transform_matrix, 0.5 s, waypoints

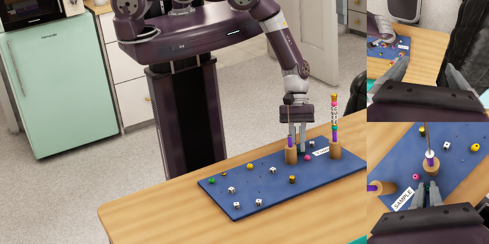R 385 120 29, 41 -31 -86, -60 -80 -1, 15. L 343 364 350, 0 0 -100, 0 100 0, 94. Base. Camera 1473 -590 778, -85 30 -43, 39 91 -15
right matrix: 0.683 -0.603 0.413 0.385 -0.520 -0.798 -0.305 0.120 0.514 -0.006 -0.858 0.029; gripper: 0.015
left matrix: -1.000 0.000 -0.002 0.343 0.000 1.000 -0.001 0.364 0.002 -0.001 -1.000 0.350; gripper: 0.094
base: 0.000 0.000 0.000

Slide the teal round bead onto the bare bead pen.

right matrix: 0.679 -0.608 0.411 0.380 -0.525 -0.794 -0.306 0.119 0.513 -0.008 -0.859 0.082; gripper: 0.010
left matrix: -1.000 0.000 -0.003 0.343 0.000 1.000 0.000 0.364 0.003 0.000 -1.000 0.350
